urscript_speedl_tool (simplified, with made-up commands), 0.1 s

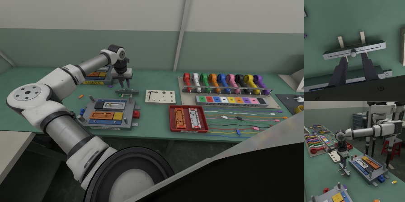R -170 503 518, 0 100 0, 100 0 -3, 30. Base. Head -22 52. Camera 585, 0 79 61, 100 0 0

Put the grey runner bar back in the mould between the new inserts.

speedl(in_tool([0.000, 0.000, 0.000, 0.00, 0.00, 0.00]), a=5)
rq_move(186)
set_base([0.000, 0.000, 0.00])
set_head([0.00, 0.00])
